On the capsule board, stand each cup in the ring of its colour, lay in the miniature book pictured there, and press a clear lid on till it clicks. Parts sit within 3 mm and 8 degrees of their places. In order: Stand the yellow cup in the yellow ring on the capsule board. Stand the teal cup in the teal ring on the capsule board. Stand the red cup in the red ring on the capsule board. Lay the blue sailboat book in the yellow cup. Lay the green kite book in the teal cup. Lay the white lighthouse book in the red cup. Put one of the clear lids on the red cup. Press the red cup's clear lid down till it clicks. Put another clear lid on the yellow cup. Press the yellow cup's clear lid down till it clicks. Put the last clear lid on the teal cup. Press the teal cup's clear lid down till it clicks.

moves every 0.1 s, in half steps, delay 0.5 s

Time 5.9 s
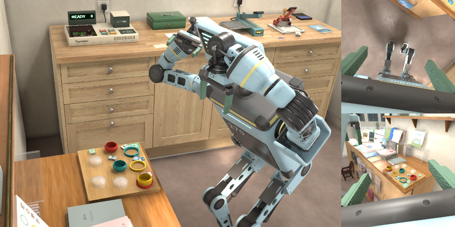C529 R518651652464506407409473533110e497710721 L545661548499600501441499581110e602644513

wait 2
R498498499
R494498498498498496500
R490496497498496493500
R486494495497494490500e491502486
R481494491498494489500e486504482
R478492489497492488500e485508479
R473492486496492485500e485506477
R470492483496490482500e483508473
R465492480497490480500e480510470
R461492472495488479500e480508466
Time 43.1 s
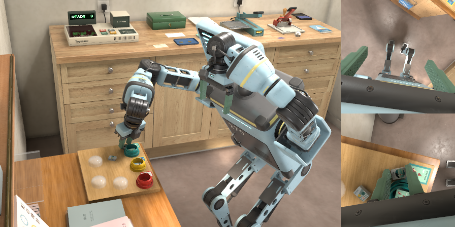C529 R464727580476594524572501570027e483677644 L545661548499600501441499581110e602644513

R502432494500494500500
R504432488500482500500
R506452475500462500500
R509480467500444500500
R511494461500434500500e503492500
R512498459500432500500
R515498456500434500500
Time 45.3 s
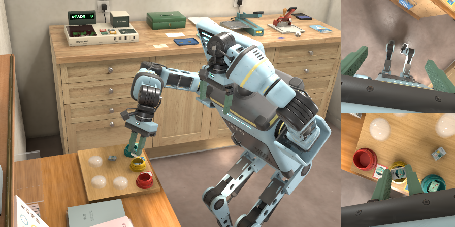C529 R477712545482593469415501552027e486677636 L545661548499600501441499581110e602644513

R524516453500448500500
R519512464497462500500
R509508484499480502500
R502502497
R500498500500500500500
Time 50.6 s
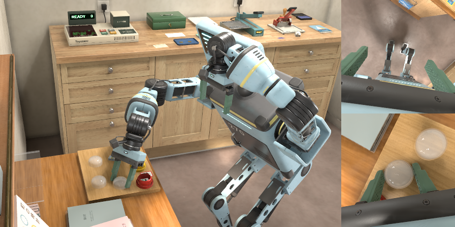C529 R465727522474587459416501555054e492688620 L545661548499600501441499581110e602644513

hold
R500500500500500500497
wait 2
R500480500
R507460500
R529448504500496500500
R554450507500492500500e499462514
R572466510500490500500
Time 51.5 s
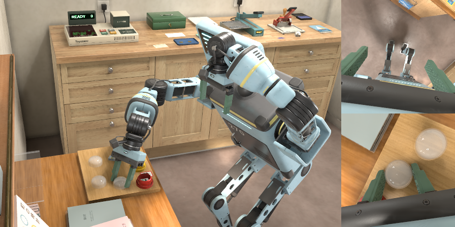C529 R465727522474587458416501555050e492688620 L545661548499600501441499581110e602644513

R578488512501490498500
R566504511501492498500
R547510507500494500500
R526508502
hold
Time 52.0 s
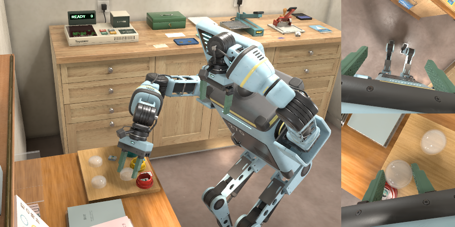C529 R475716523475587457414501551050e492680623 L545661548499600501441499581110e602645513

hold
hold
R502508501500500500508
R500516503
R499518502
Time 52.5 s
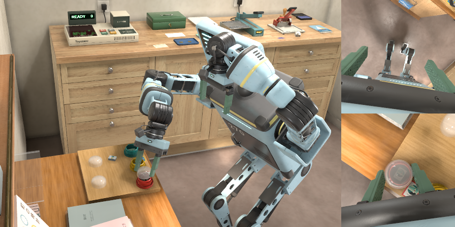C529 R486717525477587456412500547051e491679625 L545661548499600501441499581110e602645513

R499516502
R500510500
R500506500500500500510
hold
hold
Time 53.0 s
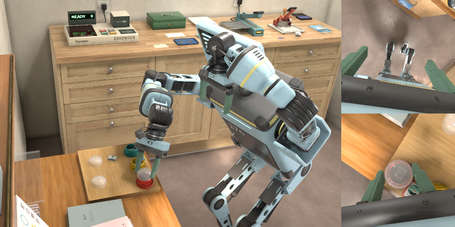C529 R486720525477587456412500547052e491680625 L545661548499600501441499581110e602645513

R500500500
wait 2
R500480500
R498462499
R498458496
R496470495
R499482494
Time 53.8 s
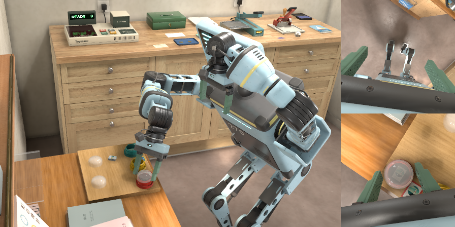C529 R486722525477587457412500547062e490681625 L545661548499600501441499581110e602645513

hold
hold
R499502502500500500460
R499500502500500500460
R500500500500500500460
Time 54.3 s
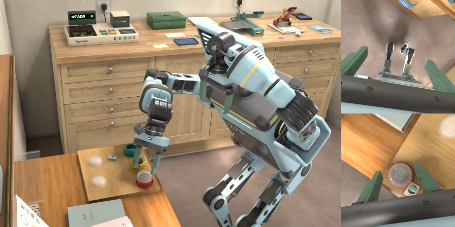C529 R486713524478587456412501547062e492678624 L545661548499600501441499581110e602645513

R501500498500500500471
hold
R500500500
hold
R499502502
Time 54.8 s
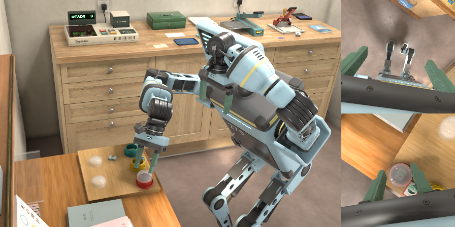C529 R486713524478587456412501547039e492678624 L545661548499600501441499581110e602645513

R500506500
R500510500
R500512500
R500512500
R500512500
R500514500
R500520500
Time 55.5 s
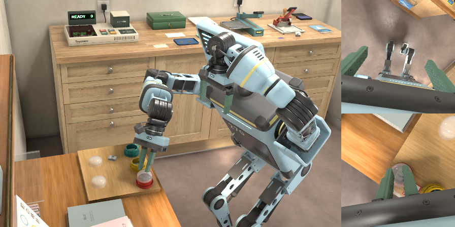C529 R486714524478587457412501547017e492678624 L545661548499600501441499581110e602645513

R500522500
R500524500
hold
hold
R493494500
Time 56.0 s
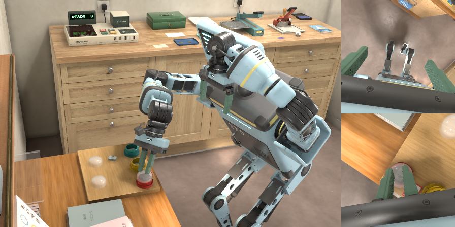C529 R486716524477587456412501547017e491679625 L545661548499600501441499581110e602644513

R480466497501502498500
R443462493496508502500
R412480495492514504540
R396502496491516506540
R395512495491516506540
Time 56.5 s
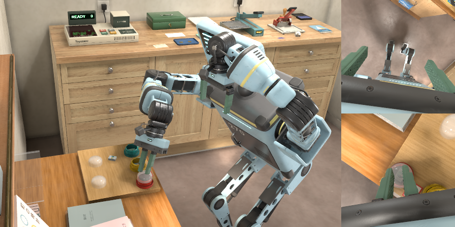C529 R486716525477587455412501547017e491679625 L545661548499600501441499581110e602645513

R399522493492514507528
R405528495492512507500
R424528496494508505500
R450526498498506503500
R474514498
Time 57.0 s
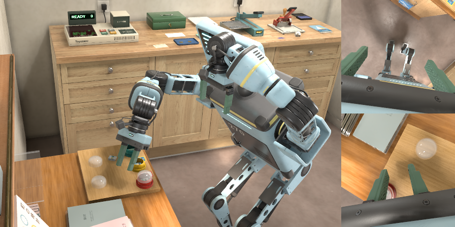C529 R463712523470583454417501556052e491681623 L545661548499600501441499581110e602645513

hold
hold
hold
R501522498
R501542498
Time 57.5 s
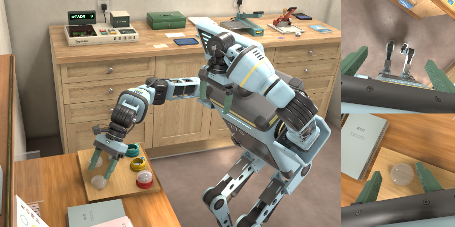C529 R446718522464580453422501562065e493686619 L545661548499600501441499581110e602645513

R500544500498500499500
R502530501498500499497
R502518501
R500510500500500500497
R500506500
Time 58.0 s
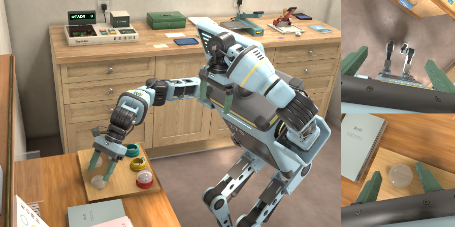C529 R446721522463580453422500562065e493687619 L545661548499600501441499581110e602644513

R500502500500500500497
hold
R500500500500500500497
hold
R500500500500500500497
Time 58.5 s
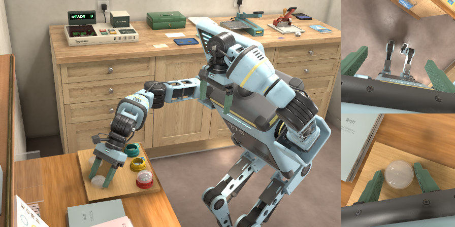C529 R446727522464580452422501562059e491691621 L545661548499600501441499581110e602645513

hold
hold
R500500500500500500497
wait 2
R505476504
R513454509
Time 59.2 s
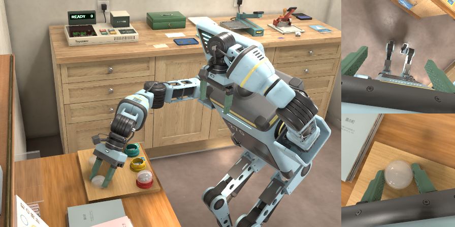C529 R446727522464580452422501562051e491691621 L545661548499600501441499581110e602645513

R534448528500498500500e481460543
R556460546500496500500e471458570
R569472558500494500500
R578484562500494500500
R585494567501494498500
R586500568501494498500
R574506559
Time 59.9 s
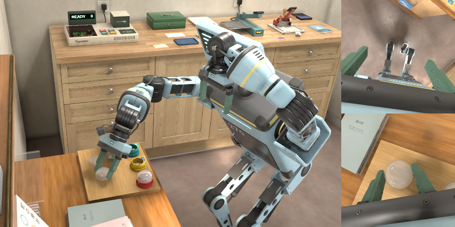C529 R451719526464580452421501561050e489686625 L545661547499600501441499581110e602645513

R555510543
R531508525501498498500
R513504509
hold
hold
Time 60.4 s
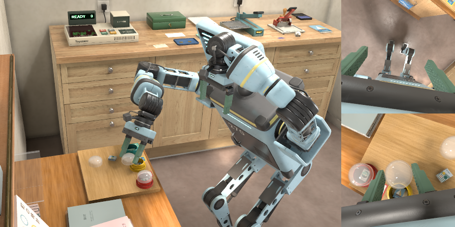C529 R473716543466580450418501557050e482679645 L545661548499600501441499581110e602644512

R500510500
R500518500e500500500
R497520500
R498514499500500500508
R500512500
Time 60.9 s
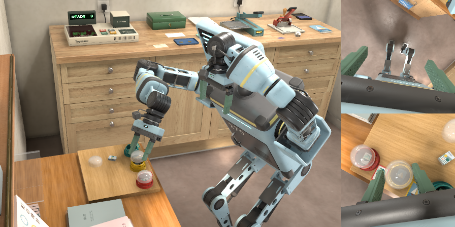C529 R478717548467580450418501557052e481679650 L545661548499600501441499581110e602644513

R500506500499500502510
hold
R500502500500500500500
hold
hold
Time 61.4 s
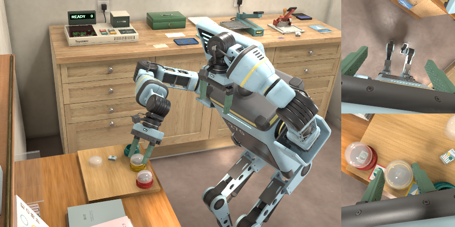C529 R478721548467580450418501557052e480680650 L545661548499600501441499581110e602644513

hold
R500478500
R500458500
R498458499
R500470497
R500484497
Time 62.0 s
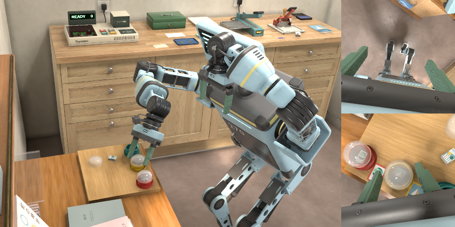C529 R478722548466580450418501557062e480680650 L545661548499600501441499581110e602644513

R498494499
hold
R500500500500500500460
R500500500500500500460
R500500500500500500461
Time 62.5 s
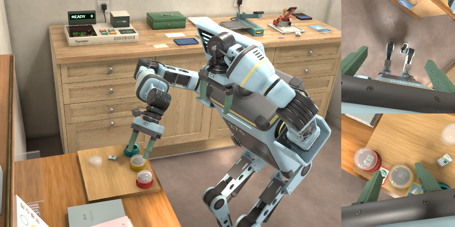C529 R478713547466580450418501557062e481677650 L545661548499600501441499581110e602644513

hold
hold
hold
hold
R500502500
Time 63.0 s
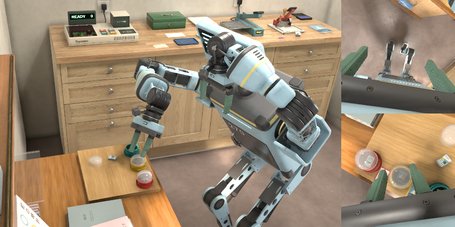C529 R478713547466580450418501557035e481677650 L545661548499600501441499581110e602644513

R500506500
R500510500
R500514500
R500512500
R499510502
R499514502
R500518500
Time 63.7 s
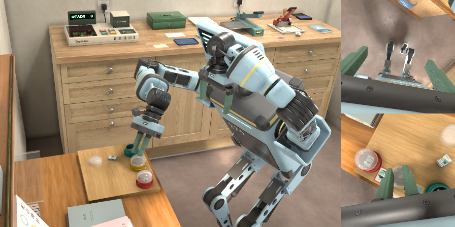C529 R478714547466580450418501557018e481677650 L545661548499600501441499581110e602644513

R500522500
R500526500
hold
hold
hold
